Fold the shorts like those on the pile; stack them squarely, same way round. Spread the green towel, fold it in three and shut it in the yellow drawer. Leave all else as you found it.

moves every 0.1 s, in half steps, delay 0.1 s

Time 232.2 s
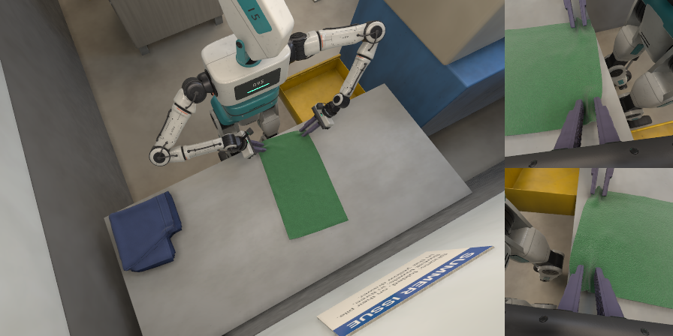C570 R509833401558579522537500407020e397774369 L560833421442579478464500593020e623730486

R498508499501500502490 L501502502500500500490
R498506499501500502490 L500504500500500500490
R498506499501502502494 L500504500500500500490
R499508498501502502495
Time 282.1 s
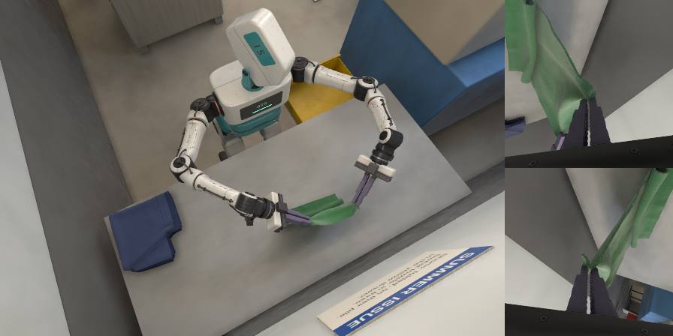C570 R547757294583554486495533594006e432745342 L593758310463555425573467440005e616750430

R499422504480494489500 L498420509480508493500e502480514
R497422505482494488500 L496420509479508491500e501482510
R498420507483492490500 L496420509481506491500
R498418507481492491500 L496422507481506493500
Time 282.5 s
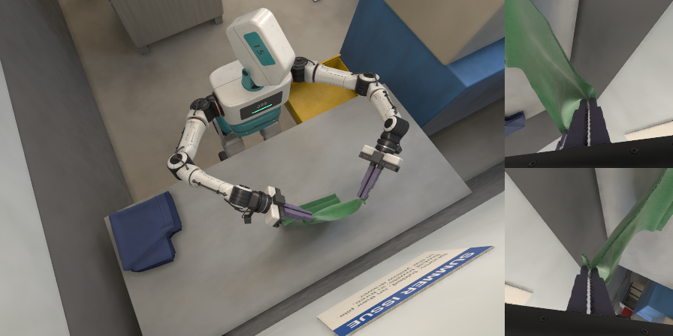C570 R547739295588545483493546589006e430741344 L592741312461545420567454442005e616746433

R497422505480494489500 L496422507480508493500
R497422505480494489500 L496420509479508491500
R497420505482492488500 L496420509479506491500
R498420507482492488500 L496420509481506493500
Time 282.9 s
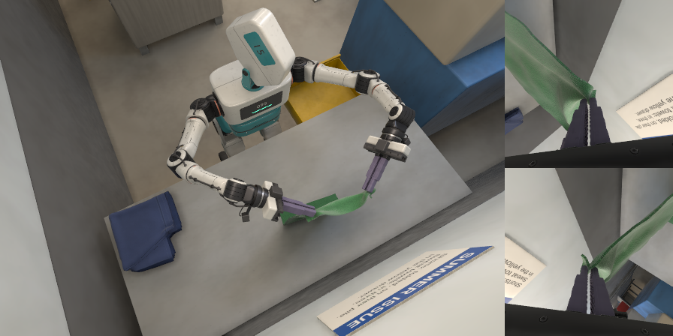C570 R546722296592536482493559581006e431738345 L592724314459536416560441446005e615743433

R497420505480494489500 L498420509481508493500
R498420507481494491500e513474509 L494422510479508491500e486474495
R498428507483494490500 L496428509481506493500
R498438507485494492500 L498438507484504494500
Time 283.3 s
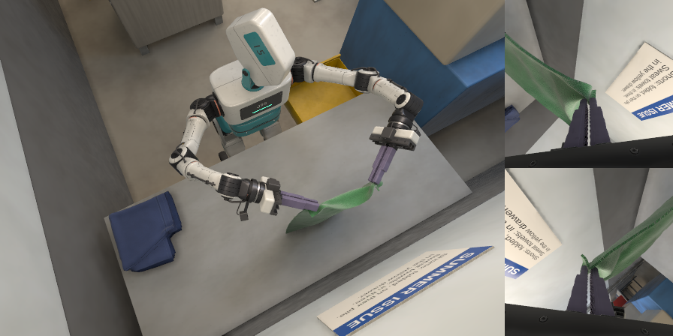C570 R545705298595526483494570571006e434734346 L591707316457526414553430452005e613738432

R496456501490496492500 L497454505488504495500
R498468501493498496500 L499470502491502496500
R501482502497500497500 L499482502
hold
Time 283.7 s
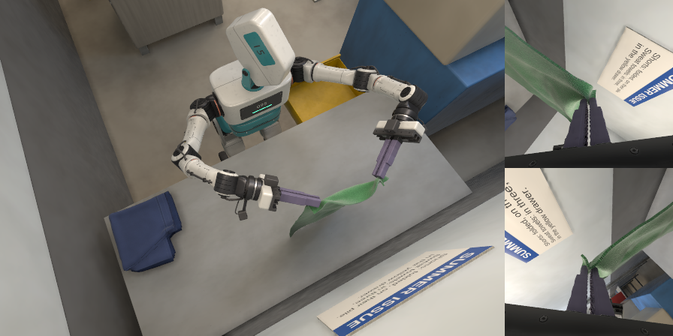C570 R545695299597521484495575566006e437731347 L590697317455520413550425457005e610734431

hold
hold
hold
L500500500
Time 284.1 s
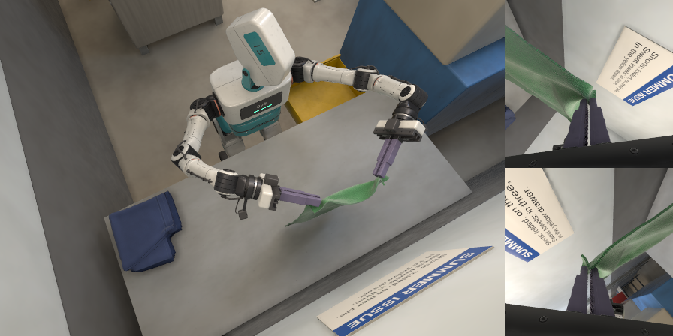C570 R545695299597520484495575566006e437731347 L590697317455520413550425457005e610734431

R499500498
hold
hold
hold
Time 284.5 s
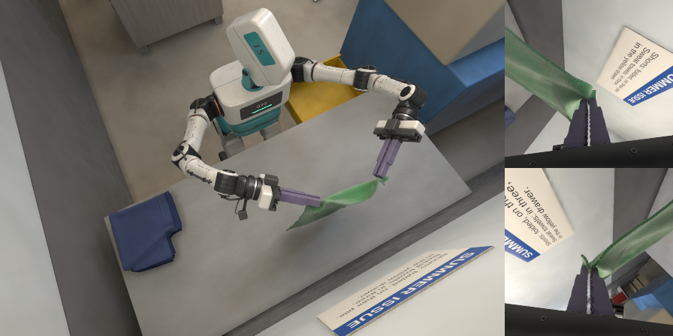C570 R545695298597520484495575566006e437731347 L590697317455520413550425457005e610734431

hold
hold
hold
hold
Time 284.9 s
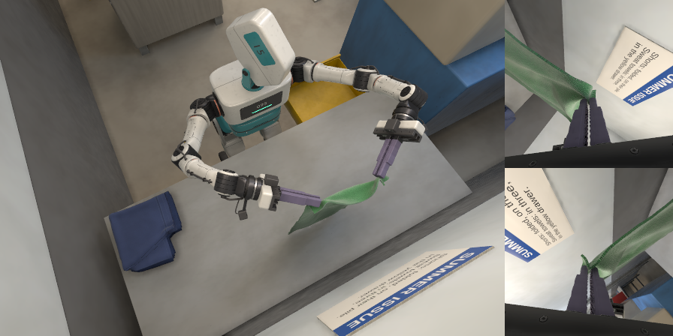C570 R545695298597520484495575566006e437731347 L590697317455520413550425457005e610734431

hold
hold
hold
hold
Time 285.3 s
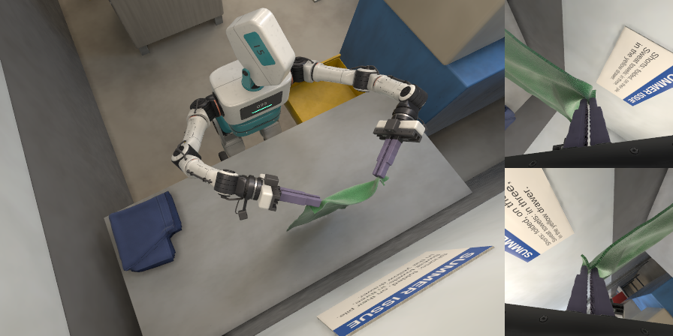C570 R545695298597520484495575566006e437731347 L590697317455520413550425457005e610734431

hold
hold
hold
hold
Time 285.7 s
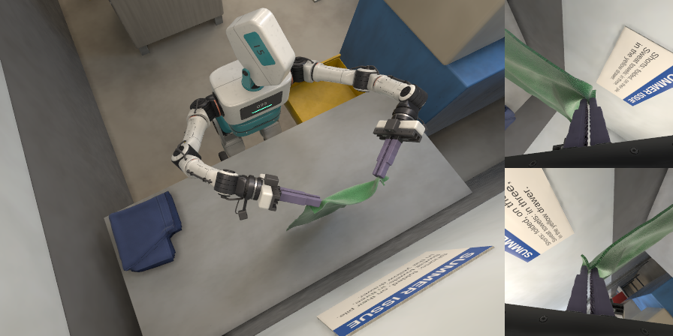C570 R545695298597520484495575566006e437731347 L590697317455520413550425457005e610734431

hold
hold
hold
hold
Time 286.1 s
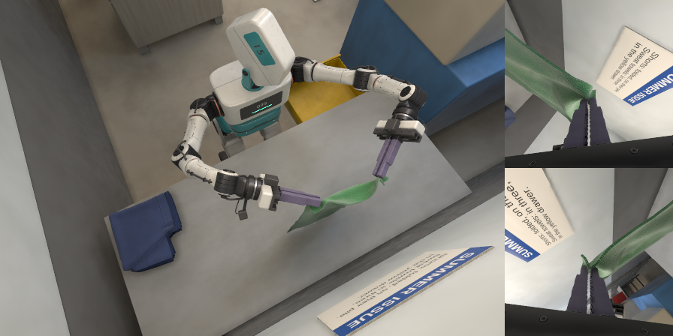C570 R545695298597520484495575566006e437731347 L590697317455520413550425457005e610734431

hold
hold
hold
hold
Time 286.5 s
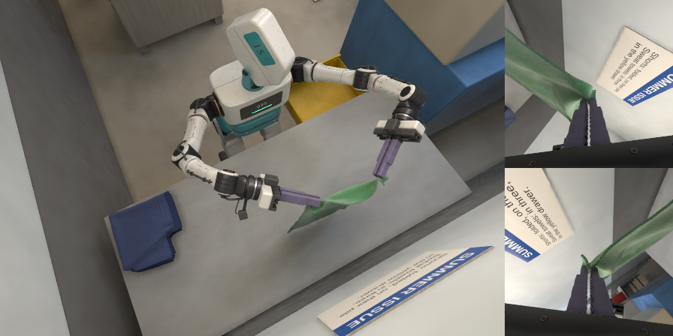C570 R545695298597520484495575566006e437731347 L590697317455520413550425457005e610734431

hold
hold
hold
hold
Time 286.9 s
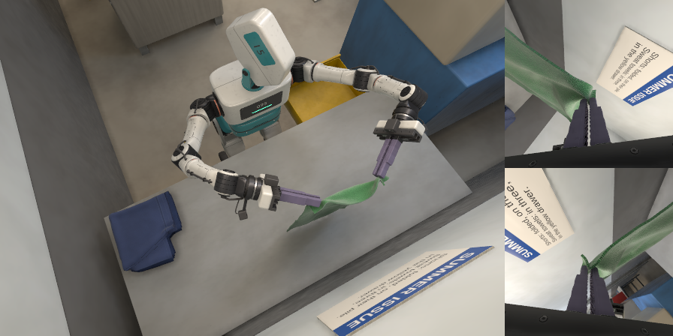C570 R545695298597520484495575566006e437731347 L590697317455520413550425457005e610734431

hold
hold
hold
hold
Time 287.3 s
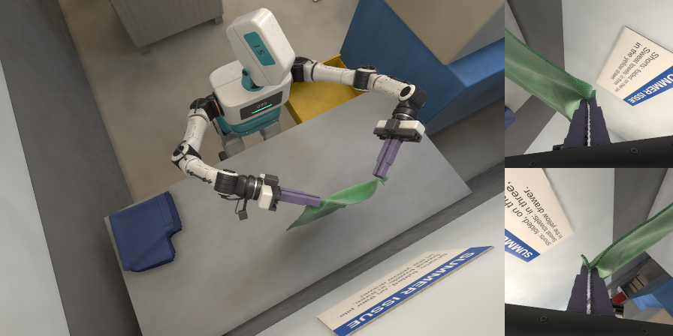C570 R545695298597520484495575566006e437731347 L590697317455520413550425457005e610734431

hold
hold
hold
hold
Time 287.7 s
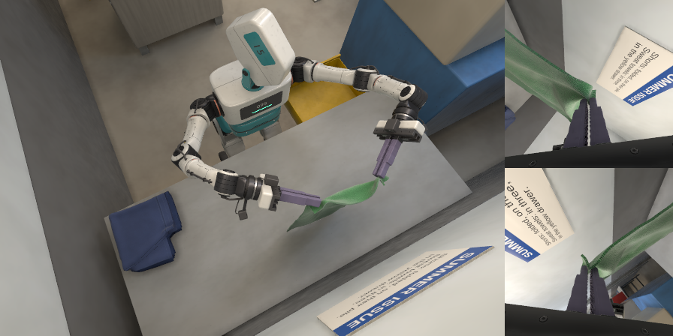C570 R545695298597520484495575566006e437731347 L590697317455520413550425457005e610734431

hold
hold
hold
hold
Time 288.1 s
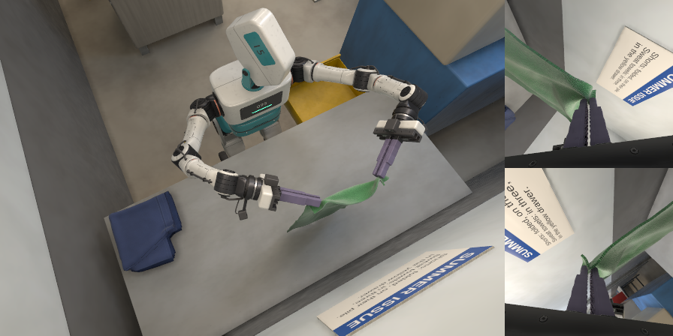C570 R545695298597520484495575566006e437731347 L590697317455520413550425457005e610734431

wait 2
R499506504499498502500 L497508505502502499500
R497516511 L494516510
R494528518501498502500 L494526516502502499500
R492536523501498504500 L492536523504502499500
R489544528502496506500 L489544528505504497500
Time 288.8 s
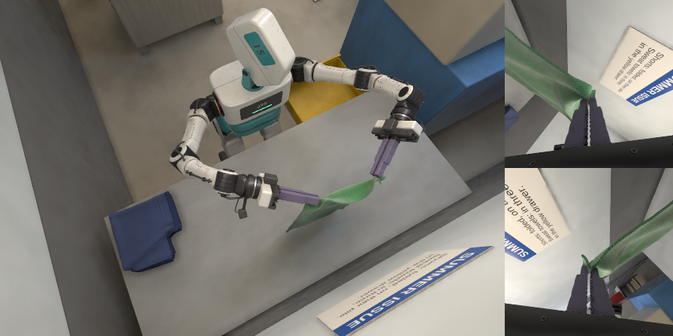C570 R544699301596521485494575566006e434733346 L589700319455521414549425456005e613737433

R488548532502496506500e458518499 L487548530505504497500
R486550533500494506500e459518501 L486550533506506498500
R485550537500494506500 L485550535505506497500
R486548539500492508500 L485548537507508496500e518518537
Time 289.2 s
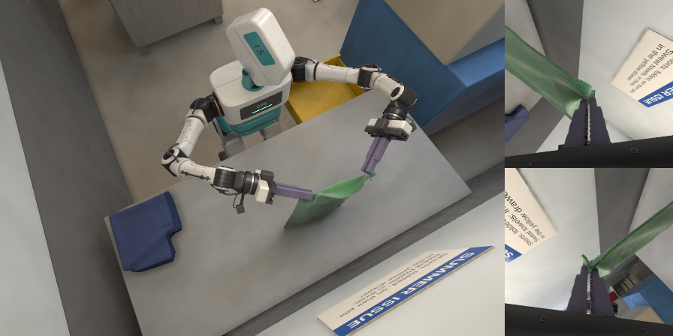C570 R542709307596525487489574566006e426737346 L587711326453525416547426452005e619743440

R484544540500492508500 L484546540507510496500
R482544540500492508500 L482544542507510494500
R482546542500492508500 L482546540507510494500
R482546542500490508500 L482546540507508496500
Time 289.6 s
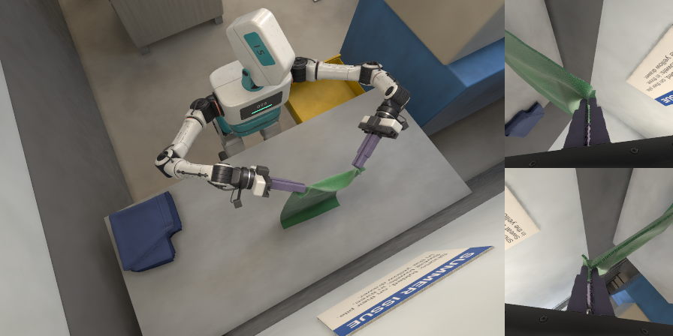C570 R538719316595531492482574565006e418742347 L583721334449531420541427446005e622747447

R484544542501490510500 L484546542507508496500
R484546542501492510500 L484544542507510494500
R484546542500492508500e473506509 L482544542507510494500
R482546540500492508500 L482546542507510496500
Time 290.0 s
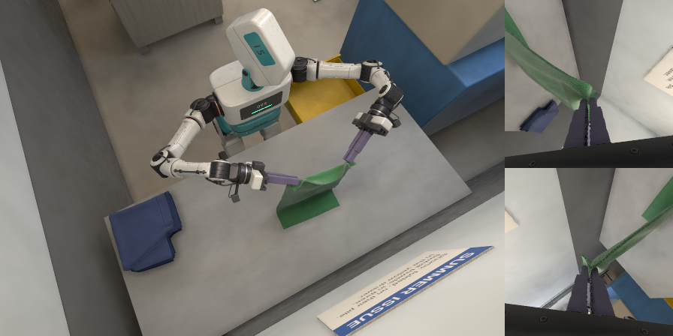C570 R535729325593537498473572564006e413745347 L579731343445536424535428440005e625751454

R482544540500490508500 L484546542507510496500
R484546542500490508500 L484546542507510494500
R484546542500492508500 L482546540507508494500
R482546540500492508500 L482544540507508496500
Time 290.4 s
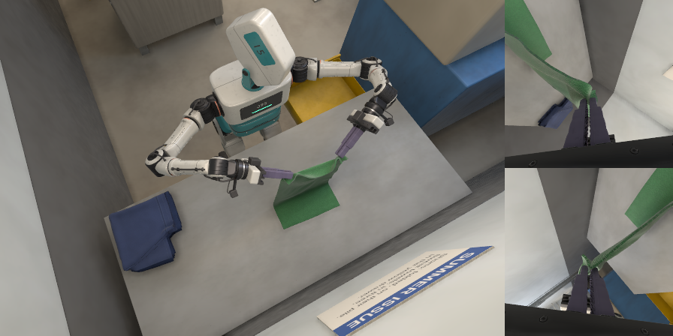C570 R531739334591542504465571562006e407748349 L576741352442542430528430435005e627755460

R482546540501492510500 L484544542507510496500
R482546540501492510500 L484546542507510494500
R484546542500492508500 L484544542507508494500
R482544542500490508500 L482544542507508494500
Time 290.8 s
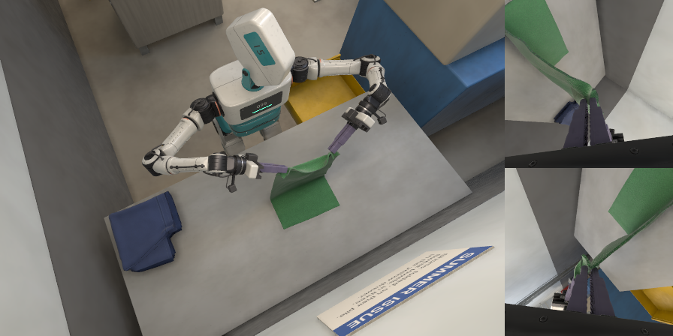C570 R527749343588548508457568560006e402751351 L572751361440547436521432430005e628759467

R482544542500490508500 L482546542507510494500e500502529
R482544540498492509500 L484546542507510494500
R484546542498492509500 L484544542507510494500
R484546542498490509500 L482544542507510494500
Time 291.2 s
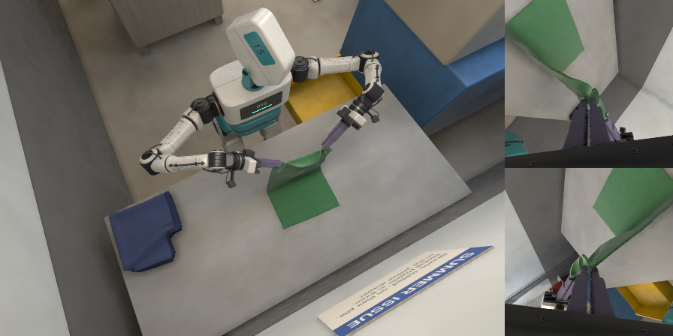C570 R523759352584553513450566556006e398753353 L568761370438553442514435426005e628760474

R484544540498490509500 L484544540506510492500
R482544540498492509500 L484544542504510493500
R482544542498492509500 L482546542504510493500
R482544542498492509500 L482544542507510494500
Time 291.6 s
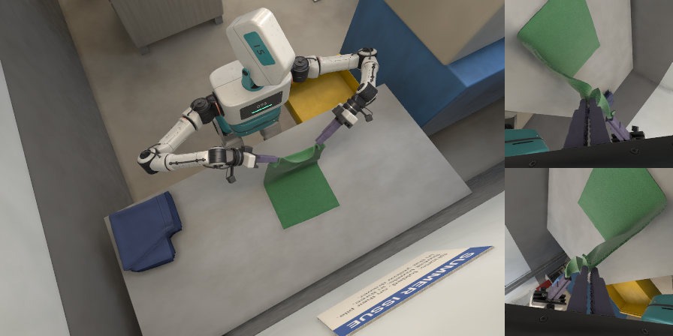C570 R519769361580558518442563552006e395756355 L564771379437558449505437422005e627762480

R482544540498492509500e490500509 L484544542507510494500
R482544542498490509500 L484544542506510492500
R482544542498490509500 L484544542506510492500
R482546540498492509500 L484546542504510493500
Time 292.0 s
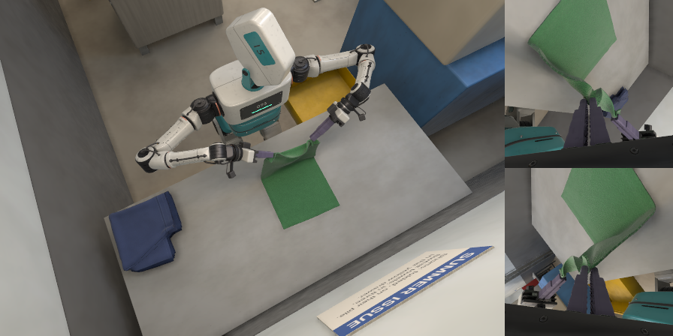C570 R516777369575562521437561548006e393757357 L561779387436562455498440420005e626763485

R484544540498492509500 L484544542505510495500
R485540537498492509500 L485540537505510495500
R486534531500494506500 L488534532505508495500
R490526523499494504500 L490526525505506495500
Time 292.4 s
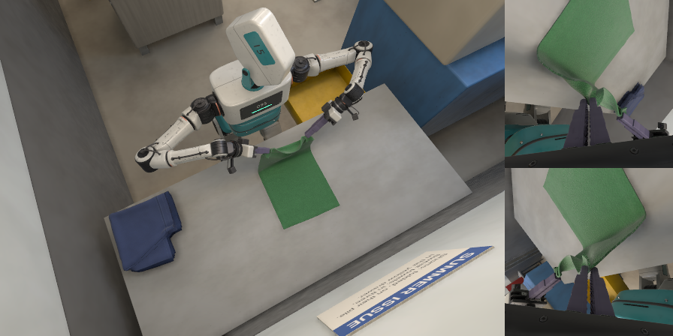C570 R512787378570567525430557542006e392758357 L557789396436567462489443419005e625764491

R492518517499496504500 L494516516
L498510507502502499500
R499502502 L499504502502502499500
hold
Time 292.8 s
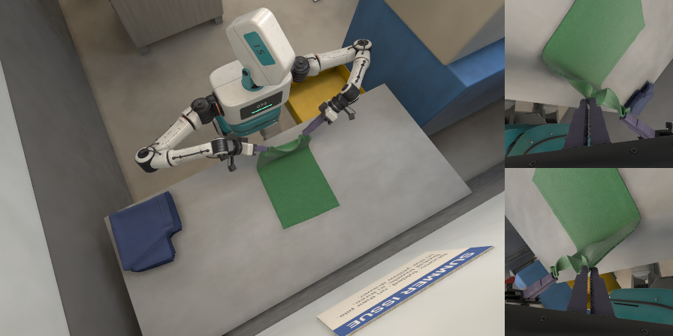C570 R510792382567570527427555540006e392759358 L556794401437569465484445418005e624764493

L500498500
hold
hold
hold
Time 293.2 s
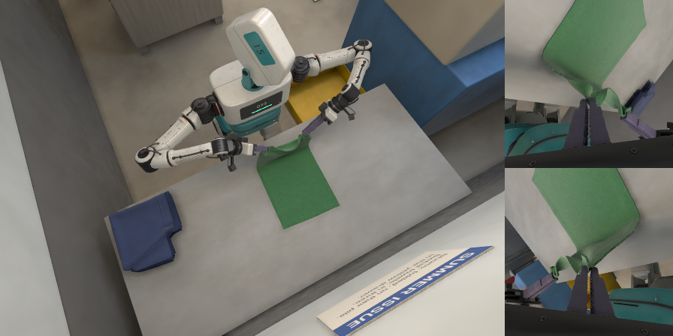C570 R510792382567570527427555540006e392759358 L555794401437570466484446418005e624764492

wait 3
Le502506499
Re501494502
Le500510500
Le499514498
Le499520496
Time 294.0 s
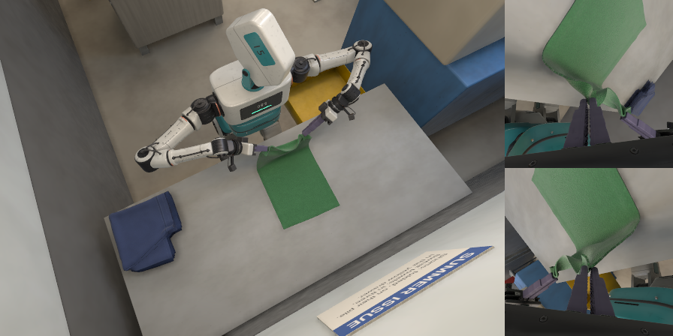C570 R510792382567570527427555540006e391758358 L556794401437570466484446418005e625765492

Le499514498
Le501516498
Le499514498
Le499514498
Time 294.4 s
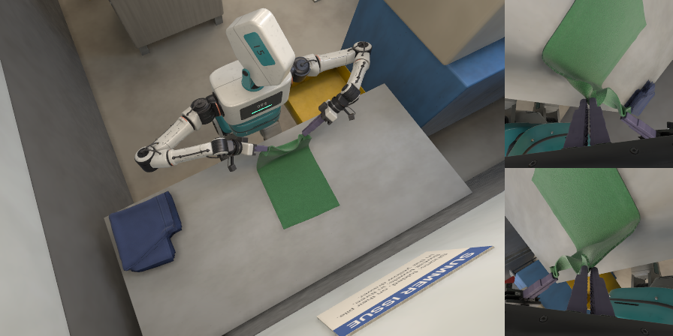C570 R510792382567570527427555540006e391758358 L555794401437570466484445418005e625766491

Le499514498
Le501516498
Le501596465
Le498612455
Le492616455
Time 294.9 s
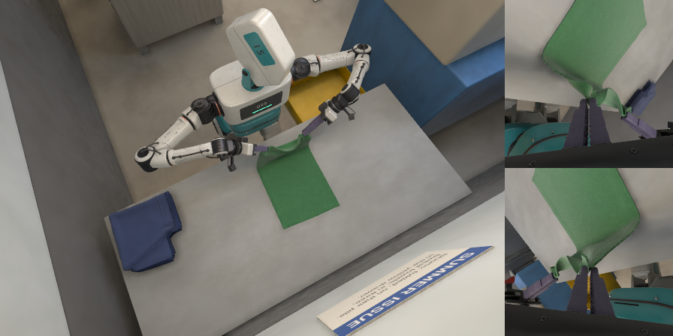C570 R510792382567570527427555540006e391758358 L555794401437570467482446418005e625770489

Le487604458
Le485578459
Le483566453
Le480564447
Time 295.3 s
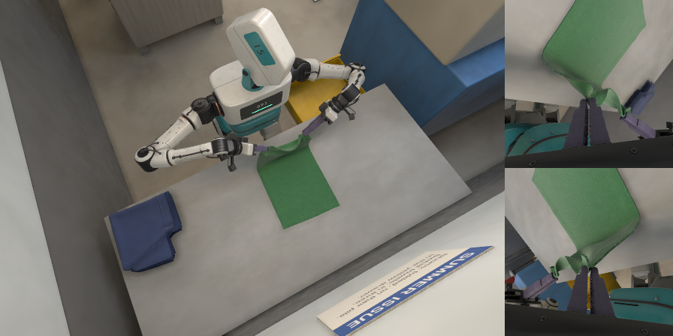C570 R510792382567570527427555540006e391758358 L556794401437570466484445418005e623791480

Le475564445
L500500500e470558444
Re505514495 Le479538460
Re508528492
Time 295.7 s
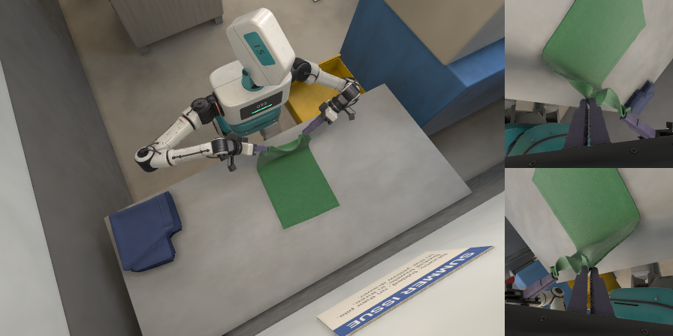C570 R510792382567570527427555540006e391758358 L556794401437569466484445418005e617805468

Re510530491
Re511532489
Re512536491 Le500500500
Re518546489
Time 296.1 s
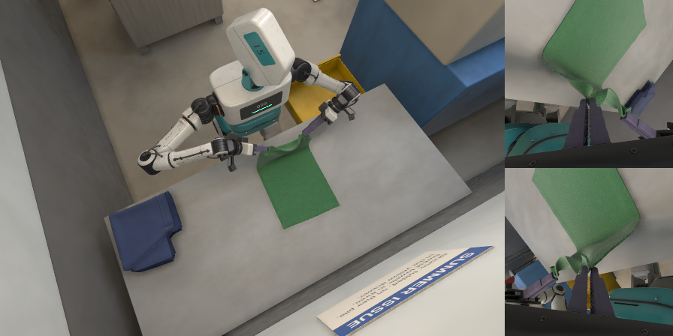C570 R510792382567570527427555540006e393763356 L556794401437570466484446418005e616806466

R500502500e514546490
Re518540491
Re518546491
Re525546491
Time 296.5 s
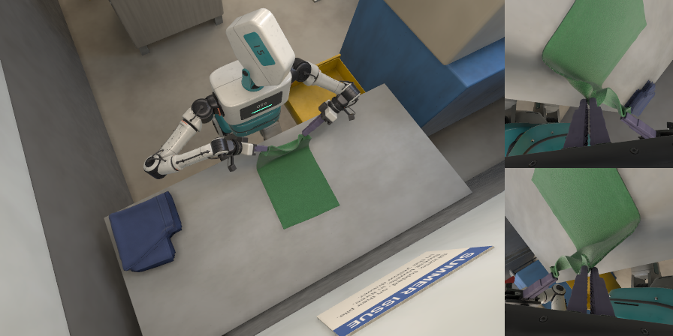C570 R510792382567570527427555540006e396773354 L555794401437570466484446418005e616806466

Re529548492
Re533550493
Re538554494
Re542556495
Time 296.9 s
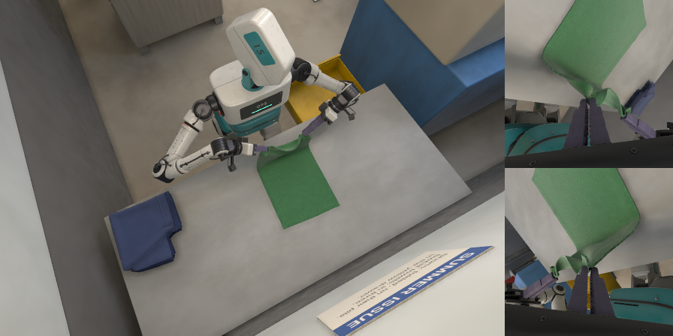C570 R510792382567570527427555540006e402784353 L556794401437570466484446418005e616806466

Re546556496
Re547554498
R503504495501504502500 L501504496502496501500e503496510
R504506493505508503500e511512501 L504506493503492503500e505490519
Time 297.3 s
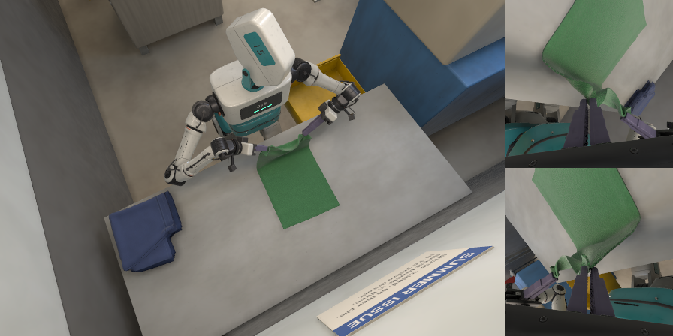C570 R510792382567569527427555540006e411796352 L556794401437570466484446418005e616806466

R505510488507512504500 L505510488507486502500
R508514483510516506500 L506514484509480504500
R510518477512520505500 L507518480510476506500
R510520477512524505500 L508518477512474507500
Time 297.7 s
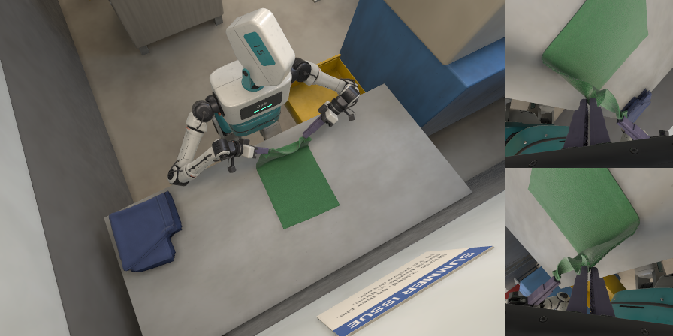C570 R511794380567570525429550549006e412798352 L556796398439570463493449414005e617805469

R510518477514526505500 L508516477512474507500
R511516478514524505500 L508516477512474507500
R509514481514524505500 L507514480511472510500
R508512483513524503500 L507510481509472510500
